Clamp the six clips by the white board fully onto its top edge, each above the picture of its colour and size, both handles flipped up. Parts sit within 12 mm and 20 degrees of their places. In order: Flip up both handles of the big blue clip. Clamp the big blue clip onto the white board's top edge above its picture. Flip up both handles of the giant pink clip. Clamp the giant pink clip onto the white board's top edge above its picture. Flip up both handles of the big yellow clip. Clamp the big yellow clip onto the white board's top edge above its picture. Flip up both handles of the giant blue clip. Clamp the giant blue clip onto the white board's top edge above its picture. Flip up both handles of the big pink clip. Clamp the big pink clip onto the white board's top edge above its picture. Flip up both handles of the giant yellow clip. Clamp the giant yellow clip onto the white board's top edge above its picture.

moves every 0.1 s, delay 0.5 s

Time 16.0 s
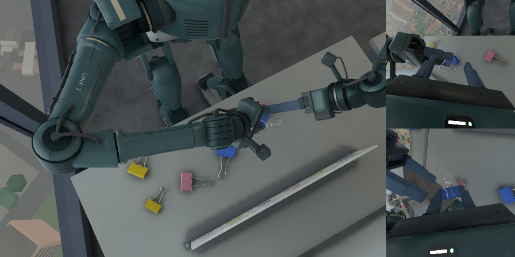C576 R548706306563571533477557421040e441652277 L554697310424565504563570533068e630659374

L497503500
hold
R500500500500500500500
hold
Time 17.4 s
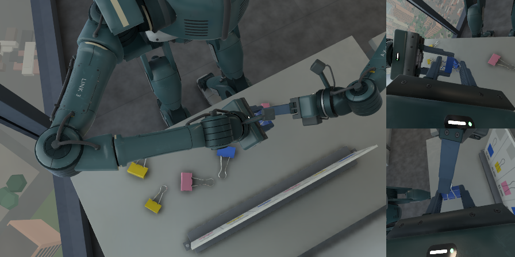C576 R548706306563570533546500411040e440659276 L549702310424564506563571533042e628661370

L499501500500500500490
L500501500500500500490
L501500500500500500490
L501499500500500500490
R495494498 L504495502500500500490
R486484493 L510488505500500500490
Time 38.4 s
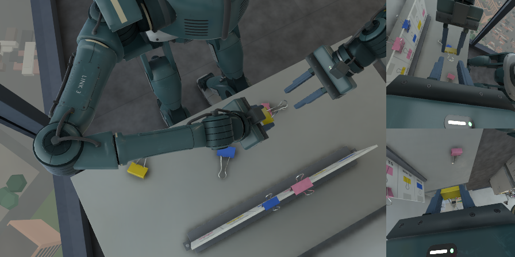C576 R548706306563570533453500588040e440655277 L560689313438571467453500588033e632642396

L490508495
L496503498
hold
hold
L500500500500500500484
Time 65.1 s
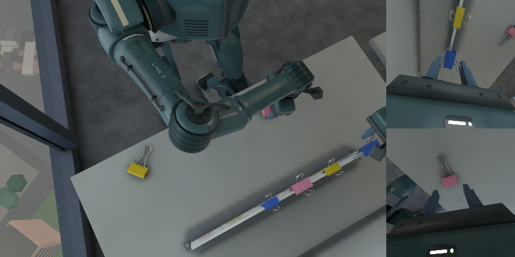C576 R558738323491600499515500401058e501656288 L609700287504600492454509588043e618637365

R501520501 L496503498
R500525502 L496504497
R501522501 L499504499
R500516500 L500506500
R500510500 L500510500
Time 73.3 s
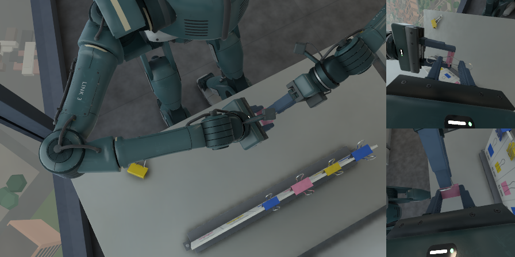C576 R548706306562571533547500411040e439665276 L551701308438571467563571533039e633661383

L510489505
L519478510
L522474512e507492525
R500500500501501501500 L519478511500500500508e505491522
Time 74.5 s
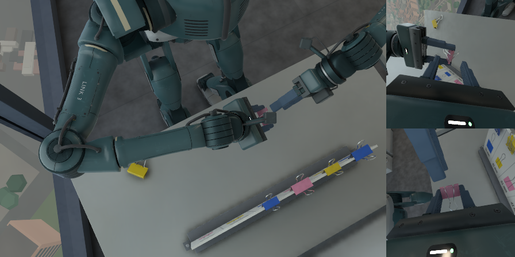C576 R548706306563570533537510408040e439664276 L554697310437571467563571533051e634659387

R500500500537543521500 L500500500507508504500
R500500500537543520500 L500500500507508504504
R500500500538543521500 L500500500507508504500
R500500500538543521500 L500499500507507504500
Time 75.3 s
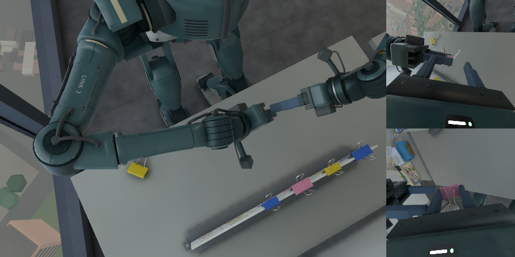C576 R548706306563571533430569484040e440654277 L554697311426568496563570533068e631664377

R500500499521524512500 L486515498
L492509499500500500475
R500500500502501501500 L497503499
hold
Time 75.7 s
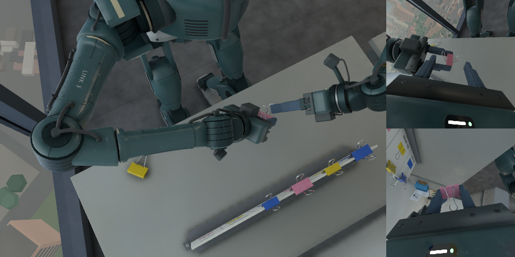C576 R548706306562571533429534561040e442647278 L554697310424564506562571533066e630665373

hold
hold
hold
L500501500500500500491 B499500497
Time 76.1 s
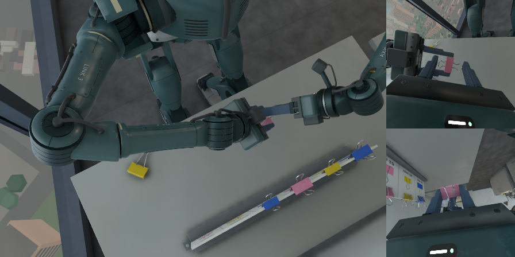C576 R548706306562571533453500588040e444641280 L549702310424564506563571533055e629668371

B499500487
B498500472
B497499457
B495499445
B495499435
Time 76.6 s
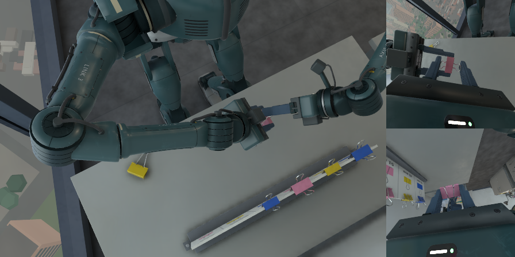C576 R548706306562571533453500588040e444641280 L549702310424564506563571533045e629668371

L499500500501500499504 B494500429
B494500424
L499501500 B494500425
L499501500500499500500 B494500427
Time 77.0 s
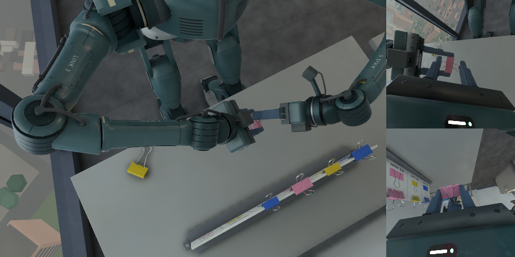C576 R540706303565571528461500592040e436641285 L541702307424564513565571527043e627668362

B495500434
B496500443
L500501500 B497499455
B497499468
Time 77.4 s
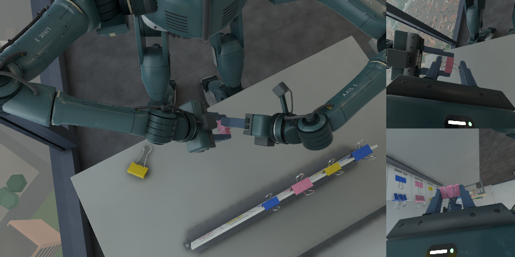C576 R520706299570571514481499598040e415642302 L522702302429565529570571513043e617668340

B498500484
hold
hold
hold
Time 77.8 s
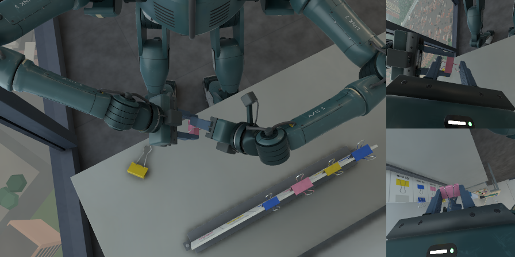C576 R502706299571571501499499600040e399642323 L505702302436564541571571500043e605668320

hold
R500500500500500500519 L500500500500500500490
hold
hold
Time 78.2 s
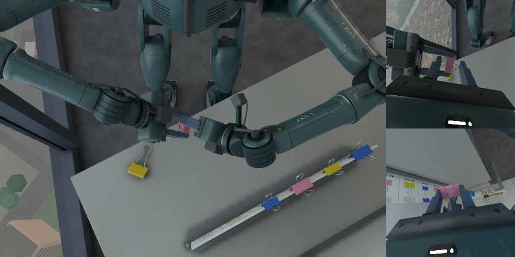C576 R498706300571571498504499600040e394642330 L501702303437564544571571497043e600668315

L500500500500500500490
L500500500500500500490
L500500500500500500490
R498498500 L502498500500500500490
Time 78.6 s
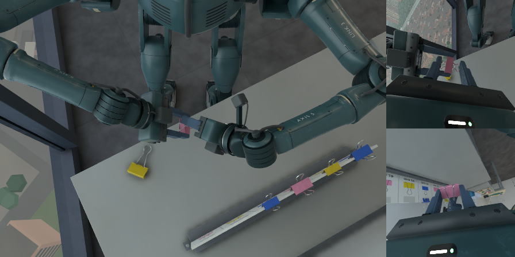C576 R498706300571571498503499600046e395642330 L501702303437564544571571497039e600668315

R489489501 L509491500500500500490
R480481500499499501503 L515484498500499499490
R476484497496496504500 L514485493502495496490
R475495491491491508505 L509489485504490492490
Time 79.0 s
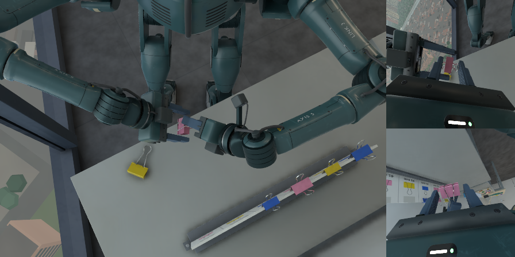C576 R498706300571571498504499600059e395642330 L501702303437564544571571497033e600668315

R469511481485483515500 L505493472508481486490
R463525473480476521503 L502493463510473481490
R463535470480472524500 L499495458511468480490e482472492
R466539470481470525500 L499497457510466481500
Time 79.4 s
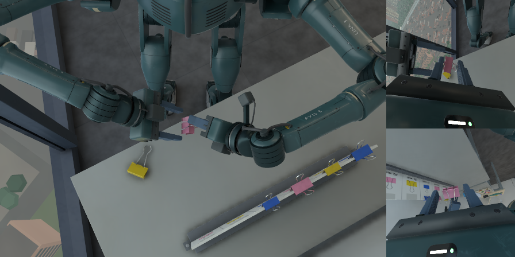C576 R492701300570572498503501600062e391641334 L505698302437565543571570498030e603666317

R469542472484468526500 L498498457509465483500
R471545473486467526500 L498499456508464485500
R476547477490467526500 L498501457507464487500
R480546482492469525500 L498502457507463489500
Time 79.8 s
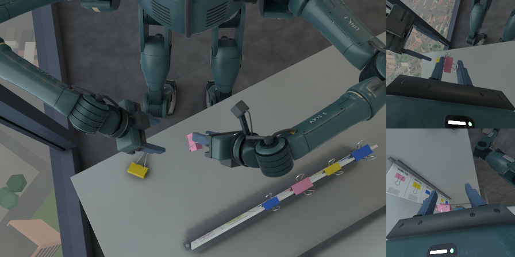C576 R479707291552585496474520594067e389641335 L507695290441574533581552529029e600660316

R487537489495475520500e524514480 L498502456506461491500e475483495
R493523495498483513500e515512487 L499503456505461492500e475485496
R498511499499492506500 L500504457504461494500e475488495
L501507457503461496500e475493495
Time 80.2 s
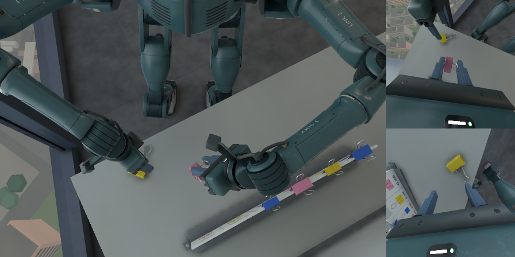C576 R466725280520598493428519566067e398643327 L506694272448584515564527572029e592650313

L504510458502461499500e479496496
R500499500500500500500 L506511462501463500500
L506510472500471501500
L505508483500480501500
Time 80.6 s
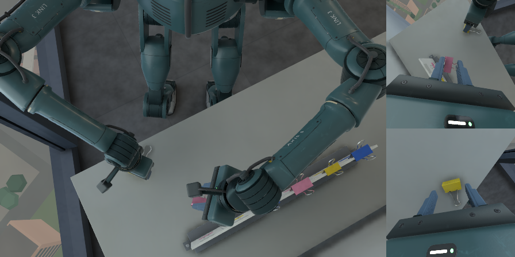C576 R461738276497600491408501538067e407648319 L505695254457590497519512597029e582644310

R501500500 L503505493500490501500
hold
hold
L500500501500500500500
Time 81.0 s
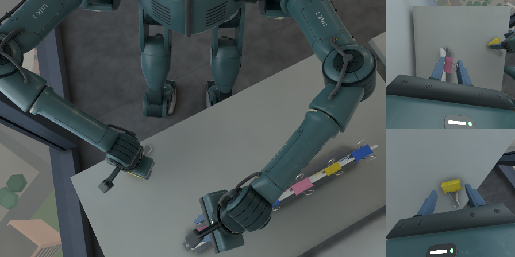C576 R461739276496599490407500538067e408648318 L507699237466591479466509594029e572642308

hold
L500500500
R499502500
R498511499500499500500 L500502498
R498520499e499517496 L499505497
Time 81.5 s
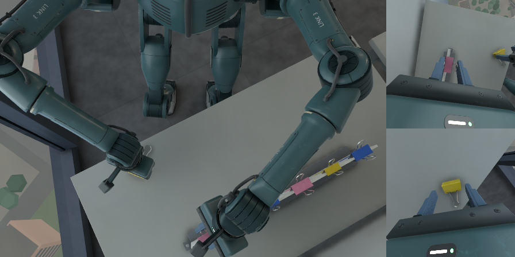C576 R461739276496599490408500538067e408648318 L508701234468591474454509588029e570642308

R499525499e497523496 L499509498
R499522499e499520496 L500512499
R500516500 L501515500
R501509500 L501516499
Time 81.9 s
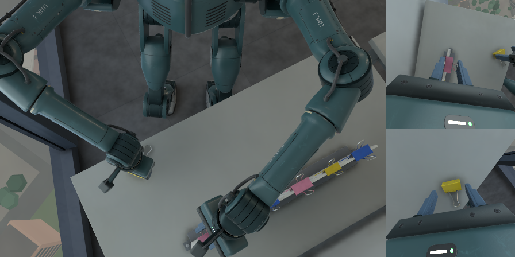C576 R461739276496599490407500538067e408648318 L508701234468591474454509588029e570642308

R500505500 L501516499
L500513498
L500507499
R500500500500500500460 L500505500500500500526
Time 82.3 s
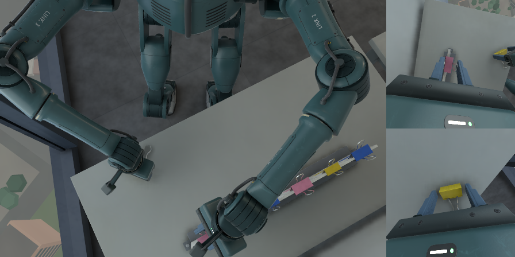C576 R460748276496599491407500537067e408655316 L508705233468591474454509588029e570644307

R500500500500500500460
R500500500500500500460
R500500500500500500460
R500500500500500500460
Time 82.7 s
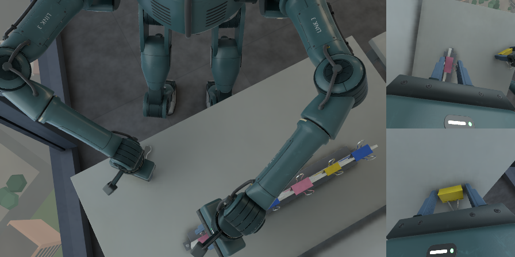C576 R461750276496599490407500537067e408657316 L508710233468591474454509588029e570646306

R500500500500500500490
R501498500500501499490 L501498500
R503488501500505496490 L503492502
R507475504501512491500 L505485506
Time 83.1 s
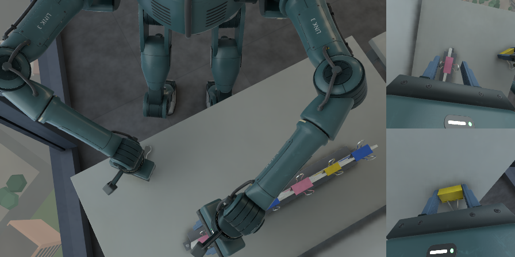C576 R461750276496599490407500537051e408657316 L508712233468591474454509588055e570647306

R516461511503521483500 L503480514501503501500
R525453518505529477500 L500477524502506503500
R531450522509533475500 L502473542502510506500
R535451526512533474500 L507470557502514509495
R539454528515533474500e483493516 L511470566502516510500e555489530
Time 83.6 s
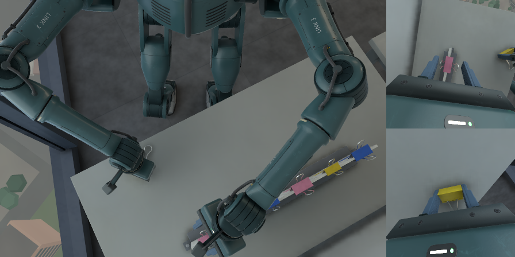C576 R461749276498600490408502540050e407656317 L508710233468591474454509588055e570646306

R541457528517532474500 L512473569502516511490e553496533
R543460529521530475500 L512476570502516511500e551502535
R542465528521526477500 L512480570501516512495
R535478520518520481500 L509484572500516512500
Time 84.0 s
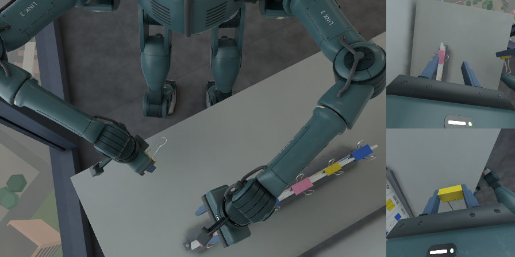C576 R470730282524597492434522571050e397652324 L509701243462590478461506592055e580640311

R524491512513513487500 L506489568500514512497
R512498505507506493500 L498498549500511510500
R503500501502502498500 L493505528500508507500
L493506512
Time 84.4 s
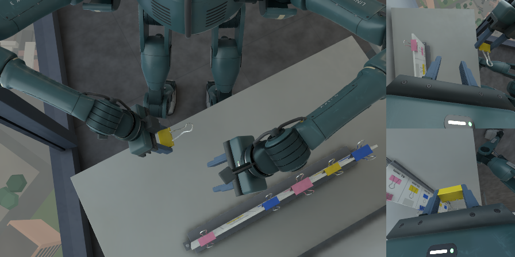C576 R487712294556583495482518597050e391650330 L514689271445583490482500598045e602638324

hold
R500500500
hold
L497502500e498496499
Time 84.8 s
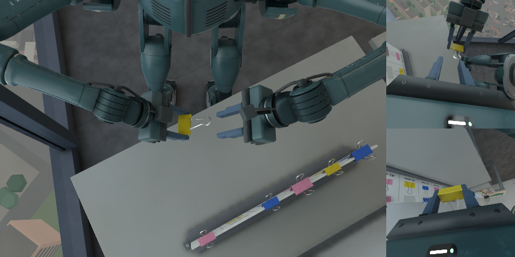C576 R498706300571571497504500600050e391650329 L517684297431573500501500600037e617646336

L488509500
L480515501
L481514501
L488509500
L495504500
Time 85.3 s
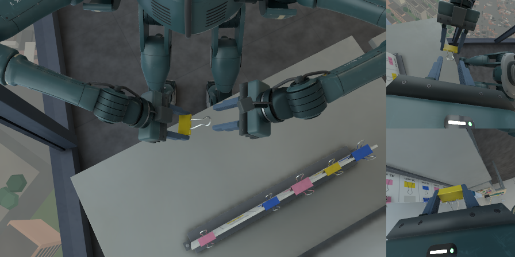C576 R498706300571571497505500600050e391650329 L515686300429571503504500600037e618647336

hold
hold
L500500500500500500484
hold
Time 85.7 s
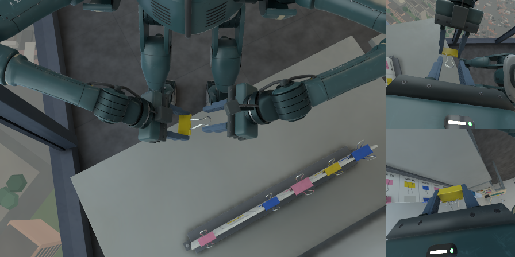C576 R498706300571571497505500600050e391650329 L508690300429571503504500600037e614645332

hold
hold
L499499500
L495495500
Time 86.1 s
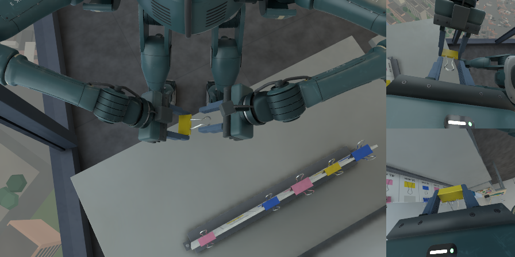C576 R498706300571571497505500600050e391650329 L507691301429571503504500600037e613645331

L489492501
L479490501
L473491502
L471497502e477486485
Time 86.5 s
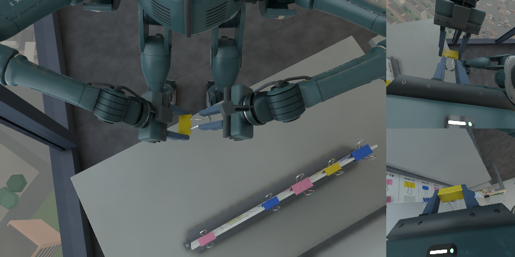C576 R498706300571571497504500600050e391650329 L507691300429571503504500600023e613645331

L474502502e478488487
L485503501
hold
hold
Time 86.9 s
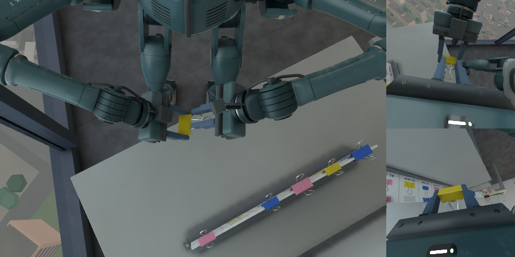C576 R498706300571571497504500600050e391650329 L501688301429571503504500600023e610643328

hold
L500501501500500500524
hold
L500500500
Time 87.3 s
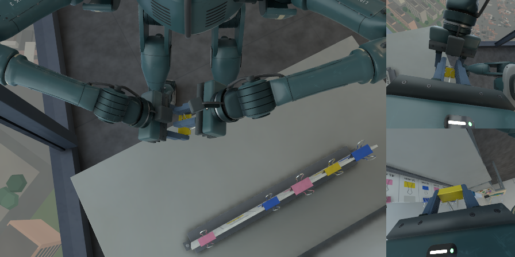C576 R498706300571571497504500600050e391650329 L492688301430571503504500600022e601638323

hold
hold
hold
L502499500499501500500
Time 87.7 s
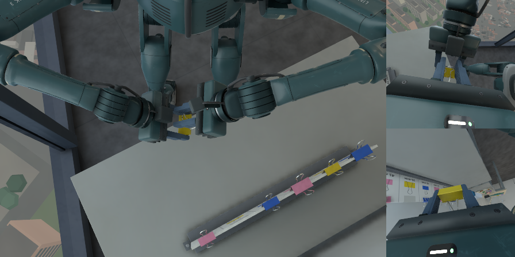C576 R498706300571571496505501600050e391650329 L493688301429571503504500600028e601638323

L508496500494506500500
L515493500486514501500
L517494499474526501500
L514497499464537501500
L510500500458542501500e508519500
